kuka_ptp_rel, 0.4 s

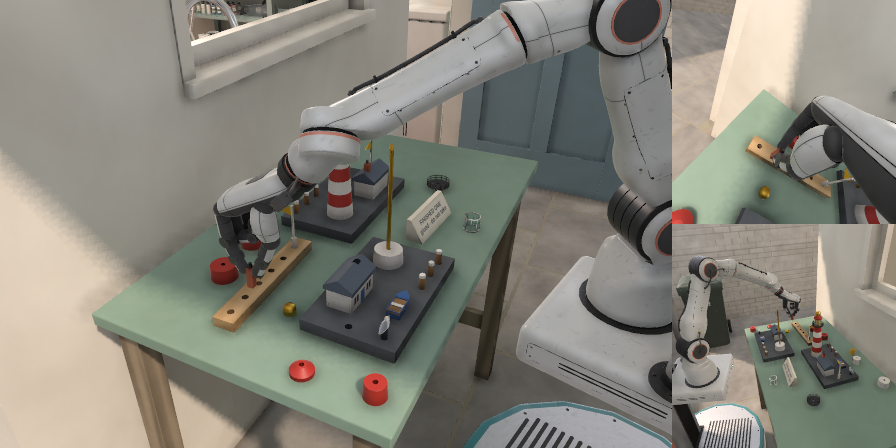R joints -46 18 99 -47 37 48, 565 443 113, 5 2 -100, 96 26 5, 0, tips 21 52 176, 23 80 178, 10 64 89, -14 60 80, -31 60 73. Torso joints 410. Base. Camera -68 939 666, 57 -64 -51, -76 -65 -2

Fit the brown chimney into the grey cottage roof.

PTP_REL {A1 1.05, A2 -13.77, A3 13.15, A4 -0.14, A5 0.57, A6 -0.16}
GRIP(0.6)
SET_ring({ring_x -0.9, ring_y 1.4, ring_z -0.4})
